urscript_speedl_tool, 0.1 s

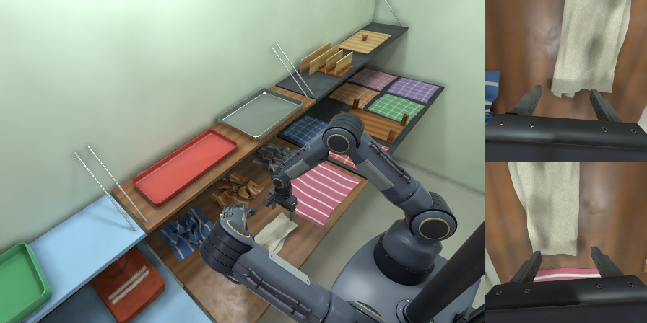R 76 956 682, 0 100 0, -72 0 69, 84. L -98 956 524, 0 100 0, 72 0 -69, 82. Base. Camera 1013, -7 69 73, 100 10 0

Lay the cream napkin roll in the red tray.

speedl(in_tool([-0.001, -0.013, 0.073, 0.03, 0.00, -0.01]), a=5) # right
rq_move(67) # right
speedl(in_tool([0.007, 0.005, 0.064, 0.00, 0.00, 0.00]), a=5) # left
rq_move(74) # left
set_base([0.000, 0.000, 0.00])
